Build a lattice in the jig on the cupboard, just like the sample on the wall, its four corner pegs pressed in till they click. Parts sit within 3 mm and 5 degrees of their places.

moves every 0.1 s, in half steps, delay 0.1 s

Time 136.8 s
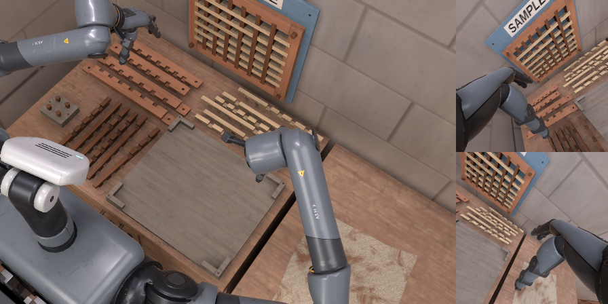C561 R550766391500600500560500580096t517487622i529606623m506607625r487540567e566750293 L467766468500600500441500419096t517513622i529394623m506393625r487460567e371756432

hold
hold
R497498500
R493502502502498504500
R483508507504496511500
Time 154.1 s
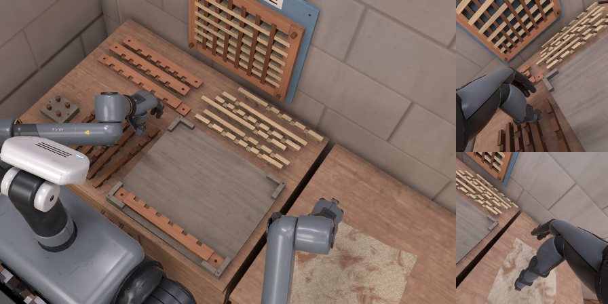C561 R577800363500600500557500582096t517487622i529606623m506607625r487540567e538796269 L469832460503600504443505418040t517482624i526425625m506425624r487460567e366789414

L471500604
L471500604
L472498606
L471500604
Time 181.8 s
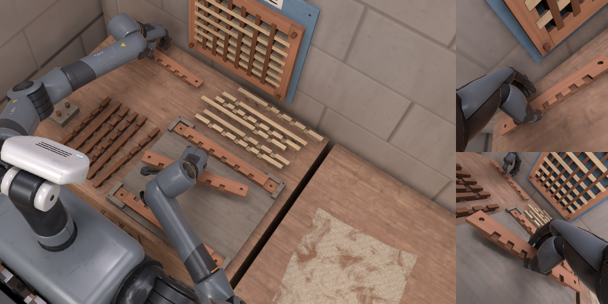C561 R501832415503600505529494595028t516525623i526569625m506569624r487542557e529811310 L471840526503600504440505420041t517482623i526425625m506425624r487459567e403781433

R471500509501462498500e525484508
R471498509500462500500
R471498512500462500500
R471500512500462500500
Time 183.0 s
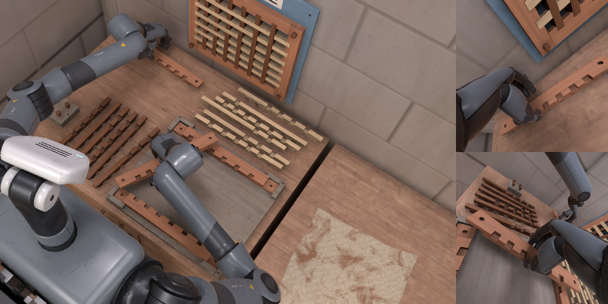C561 R482832423500600507445494584027t517525623i526569625m506569624r486543556e541798324 L471840526503600504440505420041t517482623i526425625m506425624r487459567e403781433

R472500511500462500500
R472498511500462500500
R475500510500466500500
R482506508500476500500
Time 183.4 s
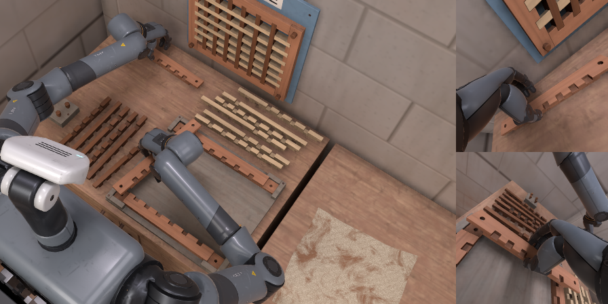C561 R476832425499600508424494565027t517525623i526569625m506570624r486543556e542793333 L471840526503600504440505420041t517482623i526425625m506425624r487459567e403781433

R489506504500486500500
hold
hold
hold
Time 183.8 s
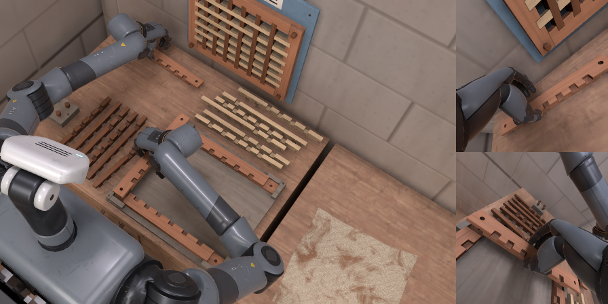C561 R474833426499600507418495557027t517525623i526569625m506570624r486543556e541792335 L471840526503600504440505420041t517482623i526425625m506425624r487459567e403781433

hold
R502512501 L501508498
R503522503499500502500 L501514498
R503522503 L501520498502500501500
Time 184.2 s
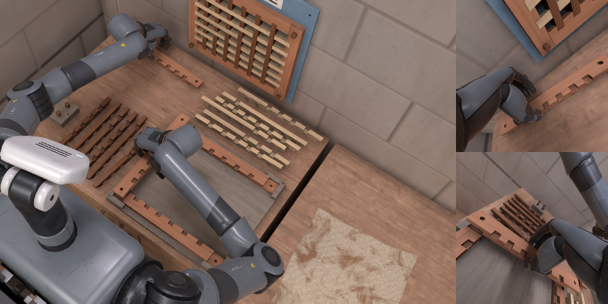C561 R474835426498600507419495558027t517525623i526569625m506570624r486543556e541793334 L471841526503600504440505420041t517482623i526425625m506425624r487459567e403782433

R502516501 L500520500
R498510496 L498518499
R494504492 L500510500
R495504493497500500500 L498508499
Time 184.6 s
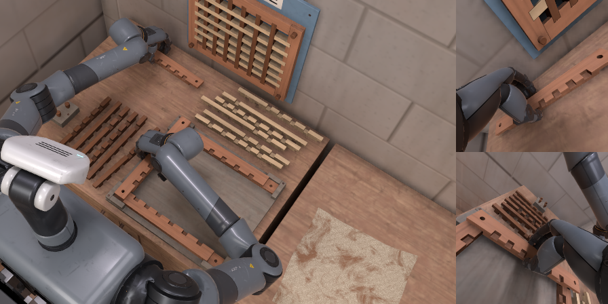C561 R474838426498600507419494558027t517525623i526569625m506570624r486543556e541794334 L471845526502600505440505420041t517482623i526425625m506425624r487459567e405783432

R500508497496500502500
R500510500495500503500 L500502500
R497508503
R493506508
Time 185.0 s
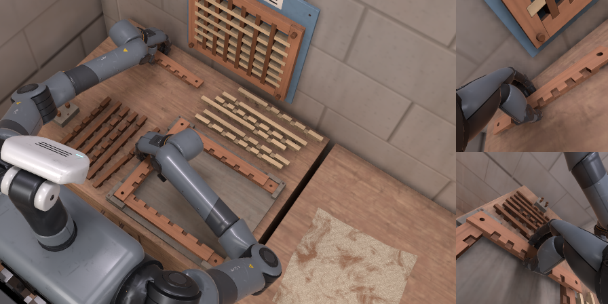C561 R474839426496600504419495558027t517525623i526569625m506569624r486543556e540794335 L471846526502600505440505420041t517482623i526425625m506425624r487459567e405783432

R492504512
R495502509505500497500
R497504503510500495500
R494502498
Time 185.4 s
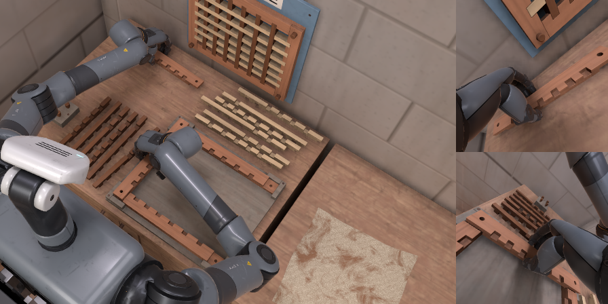C561 R473840427498600506419495558027t517525623i525569625m506569624r486543556e539794335 L471846526502600505440505420041t517482623i526425625m506425624r487459567e405783432

R492502493
R494504495499500502500
R497506497496500505500
R500506500495500503500
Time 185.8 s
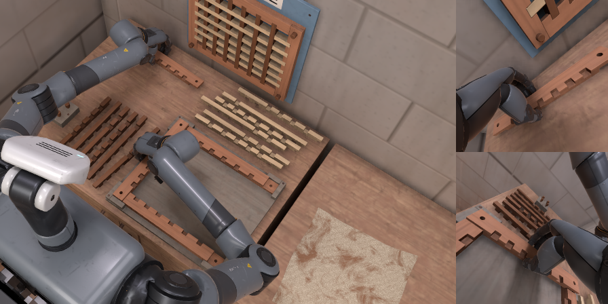C561 R473841427498600507419495558027t517525623i525569625m506569624r486543556e539795334 L471846526502600505440505420041t517482623i526425625m506425624r487459567e405783432

R503506503
hold
R501508498
hold
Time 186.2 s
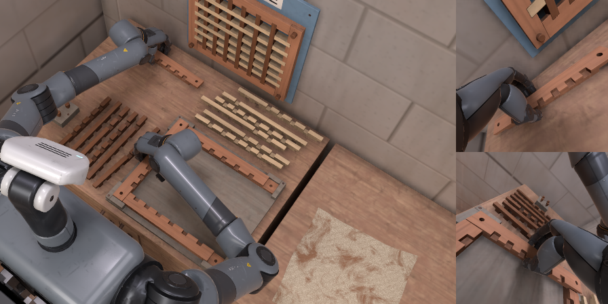C561 R473841427497600505419495558027t517525623i525569625m506569624r486543556e539795335 L471846526502600505440505420041t517482623i526425625m506425624r487459567e405783432

hold
R500504500500500500500
R497500500
R494500498
hold
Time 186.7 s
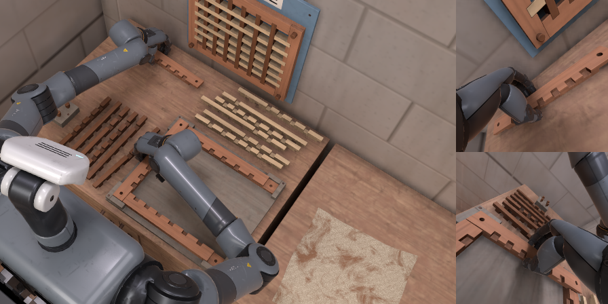C561 R473841427497600505419495558027t517525623i525569625m506569624r486543556e539795335 L471846526502600505440505420041t517482623i526425625m506425624r487459567e405783432

R495502496499500502500
R497504497496500505500
R500506500
R503508503496498502500
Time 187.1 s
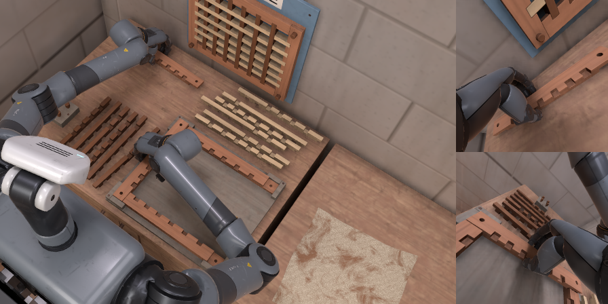C561 R473841427495600504419494558027t517525623i525569625m506569624r486543556e539795335 L471846526502600505440505420041t517482623i526425625m506425624r487459567e405783432

hold
hold
hold
R497504500
R496500499500500500500
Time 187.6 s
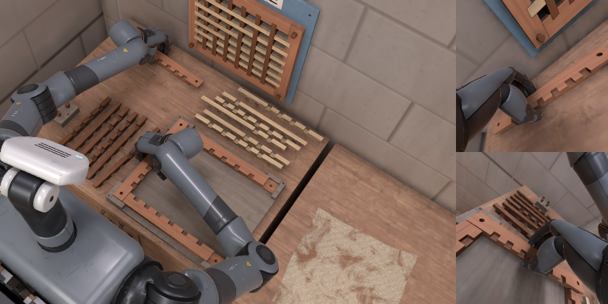C561 R473841427495600502418494557027t517525623i526569625m506569624r486543556e539794336 L471846526502600505440505420041t517482623i526425625m506425624r487459567e405783432

R494500498
R493502496
R495502496497500503500
R497504497496500505500
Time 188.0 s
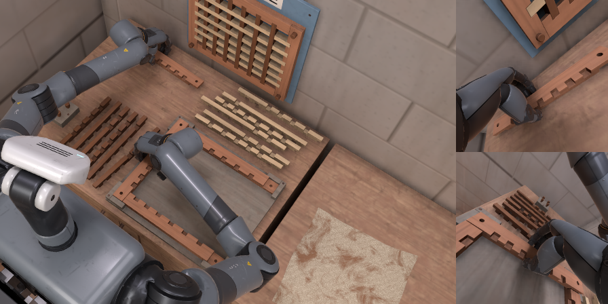C561 R473841427495600503418495558027t517525623i525569625m506569624r486543556e539794336 L472846526502600505440505420041t517482623i526425625m506425624r487459567e405783432

R500506500496500505500
R503508503
R502508501497498500500
Rt506537485i498480493m500483494
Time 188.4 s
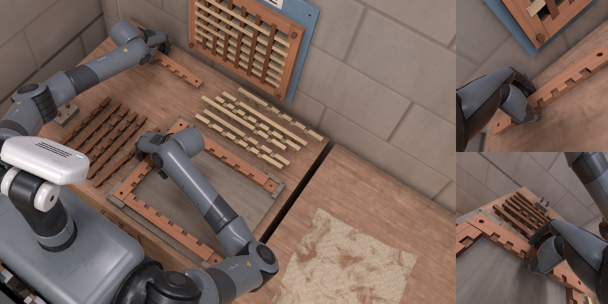C561 R473841427493600501418494558027t517525623i526569625m506569624r486543556e539794336 L471846526502600505440505420041t517482623i526425625m506425624r487459567e405783432

hold
hold
hold
R500496500
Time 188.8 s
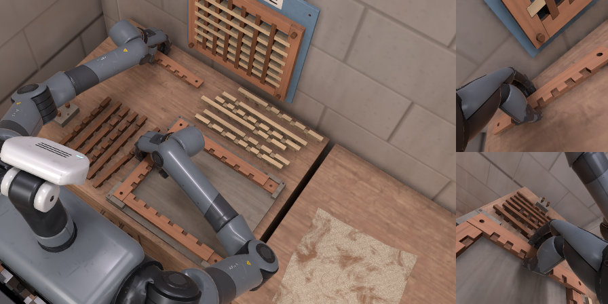C561 R473841427493600500418494557027t518525623i525569625m506569624r486543556e539794337 L471846526502600505440505420041t517482623i526425625m506425624r487459567e405783432

R500486500500500500500
R499478502
R500474500
R498476499
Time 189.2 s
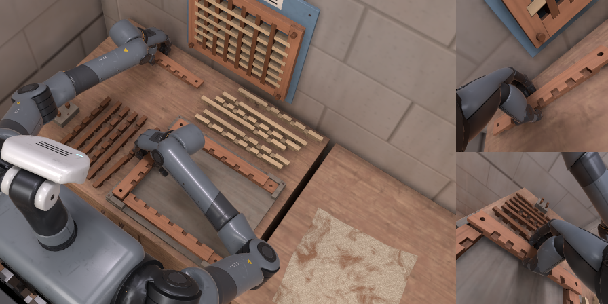C561 R473838427493600500418494557027t518525623i526569625m506569624r486543556e539793337 L471846526502600505440505420041t517482623i526425625m506425624r487459567e405783432

R501480498
R504484498501500498500
R507488498505502497500
R507488498507502495500
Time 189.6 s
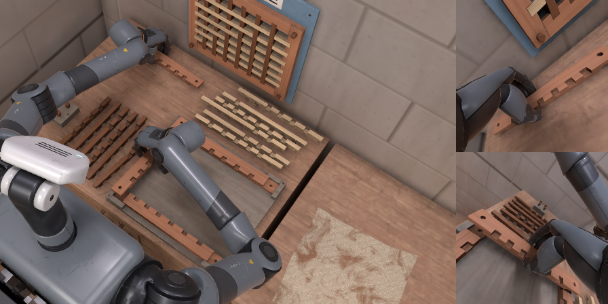C561 R473834427494600502418494557027t518525623i526569625m506569624r486543556e541792336 L471846526502600505440505420041t517482623i526425625m506425624r487459567e405783432

R505490497
R503494497501500498500
hold
hold
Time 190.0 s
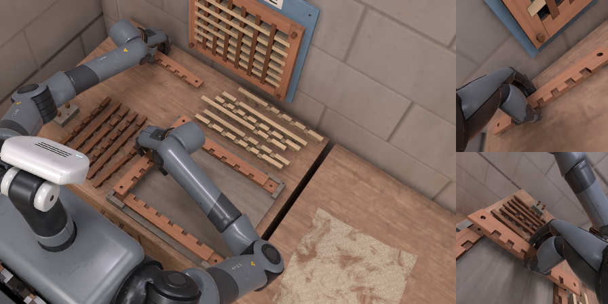C561 R474833427496600504418494557027t518525623i526569625m506569624r486543556e541792336 L471846526502600505440505420041t517482623i526425625m506425624r487459567e405783432

R500512500505498497500
R498522499507496495500
R498522496505498497500
R498514499
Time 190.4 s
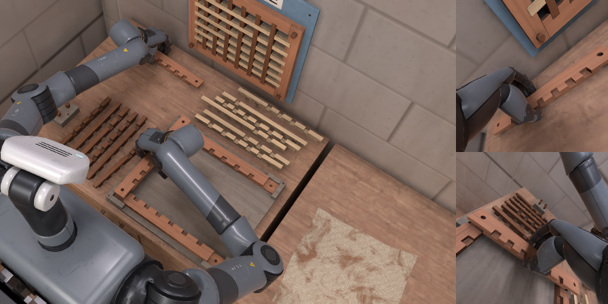C561 R474836427498600507417494556027t518525623i526569625m506569624r486543556e541793335 L471846526502600505440505420041t517482623i526425625m506425624r487459567e405783432

R498508496
R495504493
R497506495497500503500t504537485
R498510499495500503500
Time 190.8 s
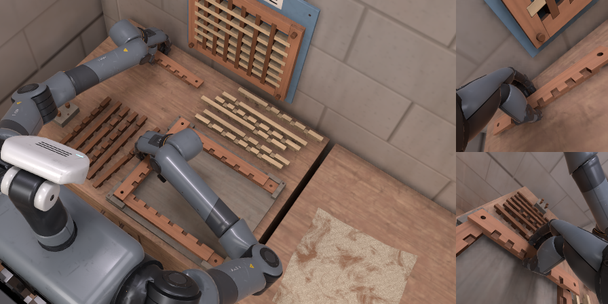C561 R474838426497600507418494556027t518525623i526569625m506569624r486543556e541794334 L471846526502600505440505420041t517482623i526425625m506425624r487459567e405783432

R497510500
R497506503
R495502506499500502500
R494500510500500500500
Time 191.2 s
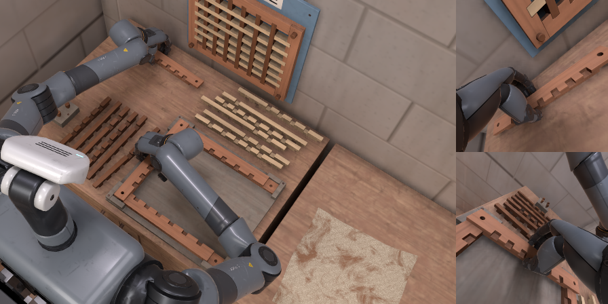C561 R473840427496600505418494556027t517525623i526569625m506569624r486543556e540794335 L471846526502600505440505420041t517482623i526425625m506425624r487459567e405783432

R495502509505500497500
R496504505508500494500
R494502498
R492502493503500500500
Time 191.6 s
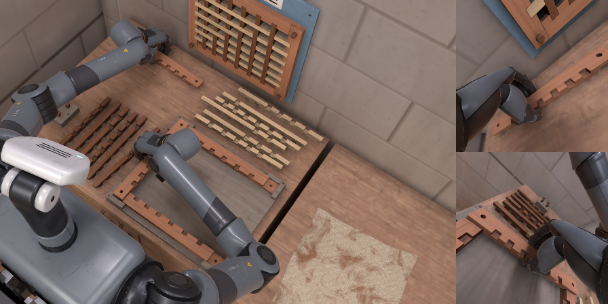C561 R473840427499600508418495556027t517524623i525568624m506568624r486543556e539794335 L472846526502600505440505420041t517482623i526425625m506425624r487459567e405783432

R494504495500500503500
R497506500496498505500
R500508503495498503500
R503504503
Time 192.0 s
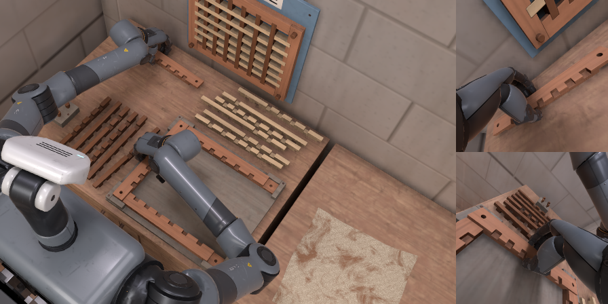C561 R473842427497600506417494556027t517524623i525568624m506568624r486543556e539794335 L471846526502600505440505420041t517482623i526425625m506425624r487459567e405783432

R502502501499500502500
R500502500
hold
hold
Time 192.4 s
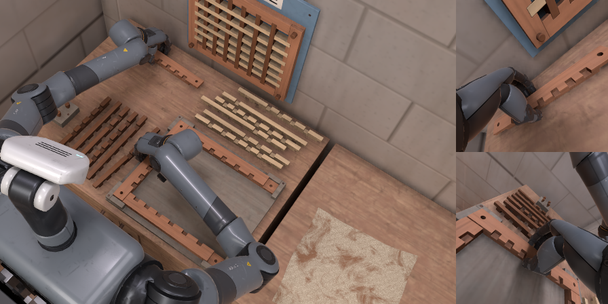C561 R473842427496600505417494556027t517524623i525568624m506568624r486543556e539794335 L471846526502600505440505420041t517482623i526425625m506425624r487459567e405783432

hold
R501500498t501520494i499490497m500491497 L500500500t500495500i499506500m500505500
R501502498t500501500i500499500m500499500
R500502500t500499500i500501500m500501500 Li499506500m500505500
Rt500499500i500501500m500501500 Lt500496500i499506500m500505500
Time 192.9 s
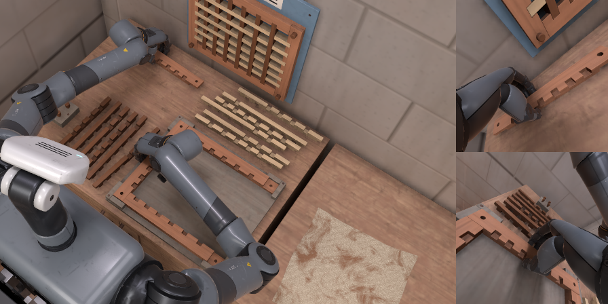C561 R473842427496600505417494556031t517522623i526570625m506569625r486543556e539794335 L471846526502600505440505420032t517478624i526430625m506429625r487459567e405783432

R501500498t500499500i500502500m500502500 Lt500494499i500504499m500503499
Rt500498500i500503500m500503500 L501498498t502479495i499511497m500509497r500500497
R501498498t500494500i501506500m500506500r500498504 L501488498t504465487i499517494m500515493
R501492498t500496500m500504500r500497506 L498472499t505462485i498519494m500517493r500500497
R504478498t500498500i500502500r500498507 L497450497t505461484i498521493m500519492r500500497
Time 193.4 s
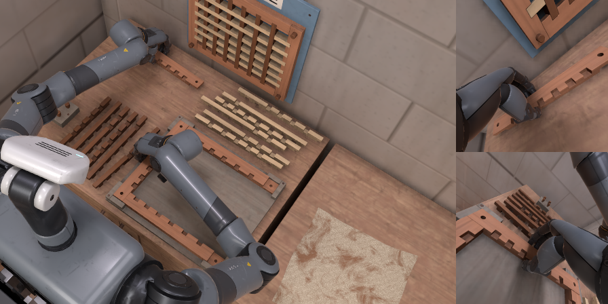C561 R473842427496600505417494556040t517518623i526575625m506574625r487542558e539794335 L472845526502600505440505420028t517476623i525432625m506432624r487459564e404783432

R510464495498504499500i500499500r500499506 L502436489498504499500r500500497e468480509
R534458482498516499500r500500505 L518440460498512499500r500500497e459484504
R560460470500526500500t500501500 L534456429498522499500m500518493r500500497e457496497
R579470460499534502500 L546476410497528500500e462504491
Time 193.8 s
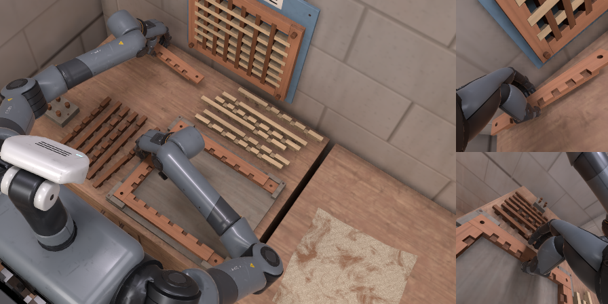C561 R478835425497600505422495562041t517518623i526575625m506575625r487540566e544793329 L474833520503600505436505424027t516476623i525432625m506432624r487459561e396780433

R586482455499536502500 L550490403497530500500r500499497
R588490457497538500500 L551498401497532500500
R586492458497538500500 L548502404497532500500
R585490457498536499500 L548502404497532500500r500499499
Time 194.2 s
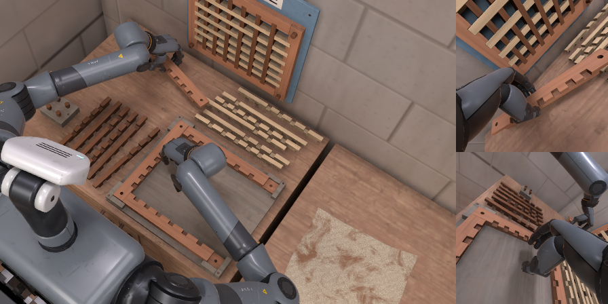C561 R497831415498600505442495581040t517518623i526575625m506575625r487540566e550792311 L485831500504600503420505440028t516476623i525432625m506431624r487458558e391782431

R585490457498536499500 L548500401497532500500
R586490458497538500500 L549498400497532500500
R588490457497538500500 L550500403496532499500
R586490458497536500500 L550500406496530499500
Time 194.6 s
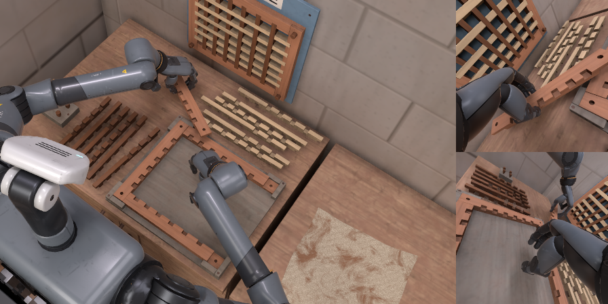C561 R515828406499600504466496594040t517518623i526575625m506575625r487540566e553789295 L495831479504600501408504460028t516476623i525432625m506431624r486458557e391784430

R586490458498536499500 L548498404498530499500
R585490457498538499500 L550498403498532499500
R585490457497538500500 L548500404497532500500
R586490458497536500500 L548498404497530500500e530502502
